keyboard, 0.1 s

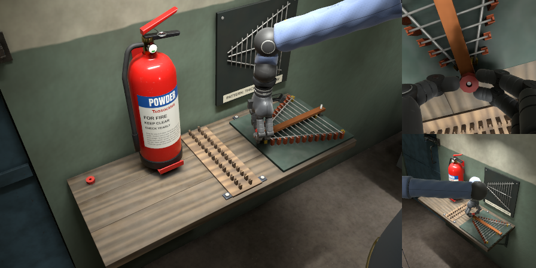R 194 869 1063, 0 100 1, 18 1 -98, 21, tips 0 -24 159, 15 19 160, -15 18 160. Base. Camera 925, -1 63 77, 100 2 0

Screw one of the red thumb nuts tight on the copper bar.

> e10 x15 thumb 0 1 0
